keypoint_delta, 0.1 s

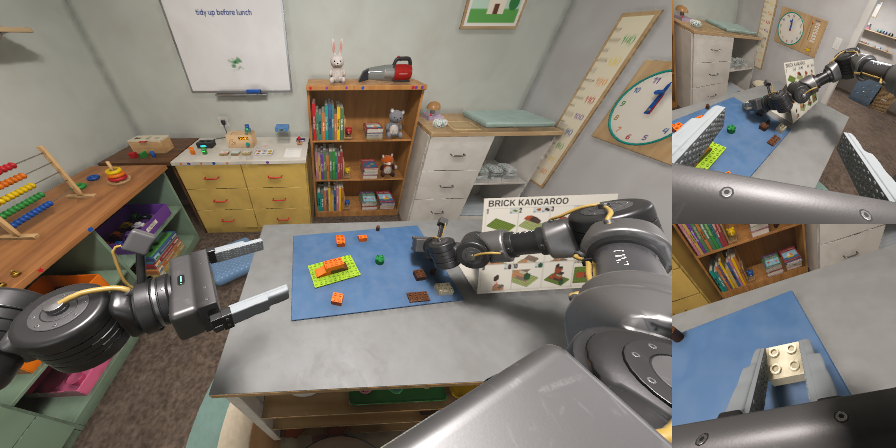R 320 584 612, 6 54 84, 100 0 -7, 30. L -109 274 226, 85 13 51, 52 -7 -85, 110. Base. Camera 1408, 0 64 77, 100 0 0

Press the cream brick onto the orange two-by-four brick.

R463487484500500498478500503 L500500500 B500500500
